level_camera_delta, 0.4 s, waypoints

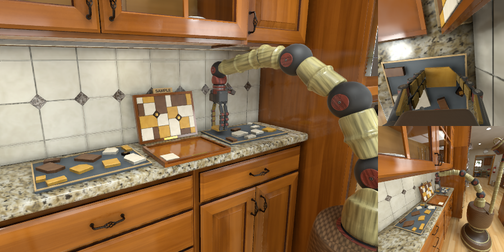R 147 297 1252, -1 100 0, -43 0 90, 82. Base. Camera 351, 0 23 97, 100 2 0

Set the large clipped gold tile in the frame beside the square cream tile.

R523497404500536500495 B500500500
